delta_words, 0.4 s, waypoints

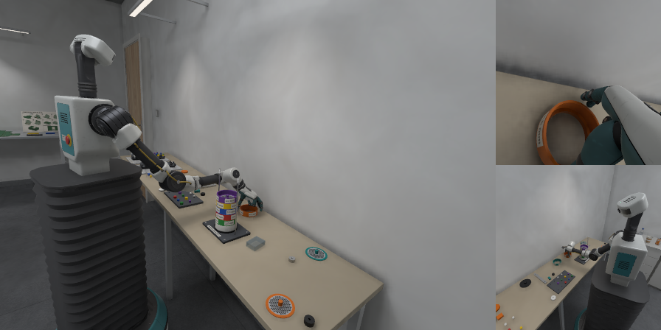R 45 576 1214, 0 100 0, 99 0 12, 96, tips 15 -19 121, 22 115 120, 4 113 125, -10 40 66, -22 39 60. Base. Camera 609, 2 26 97, 100 -7 0

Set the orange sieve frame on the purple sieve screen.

R right 1 down 7 tipaway 0t500500500i500500500m500500500r500500499l500500500 B500500500
